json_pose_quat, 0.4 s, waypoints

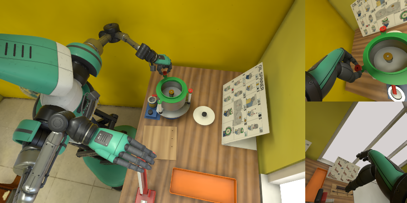R 452 -219 571, 49 -9 -87, 85 -15 50, 96, tips 15 -12 123, 21 106 124, 4 106 125, -13 107 122, -28 104 102. L 422 341 244, 0 0 -100, -86 -50 0, 10, tips 16 -29 124, 15 -62 125, 7 -45 63, -10 -43 56, -22 -42 51. Base. Camera 574 -343 1129, -18 47 -86, 97 22 -8
{"right": {"position": [0.452, -0.219, 0.571], "rotation": [0.199, 0.740, 0.621, 0.165], "gripper": 0.096, "thumb": [0.015, -0.012, 0.123], "index": [0.021, 0.106, 0.124], "middle": [0.004, 0.106, 0.125], "ring": [-0.013, 0.107, 0.122], "little": [-0.028, 0.104, 0.102]}, "left": {"position": [0.422, 0.341, 0.244], "rotation": [0.000, 0.867, -0.498, 0.001], "gripper": 0.010, "thumb": [0.016, -0.029, 0.124], "index": [0.015, -0.062, 0.125], "middle": [0.007, -0.045, 0.063], "ring": [-0.010, -0.043, 0.056], "little": [-0.022, -0.042, 0.051]}, "base": [0.000, 0.000, 0.000]}

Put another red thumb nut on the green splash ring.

{"left": {"position": [0.422, 0.341, 0.234], "gripper": 0.000, "thumb": [0.015, -0.042, 0.120], "index": [0.017, -0.049, 0.121], "ring": [-0.010, -0.043, 0.055], "little": [-0.022, -0.042, 0.050]}}
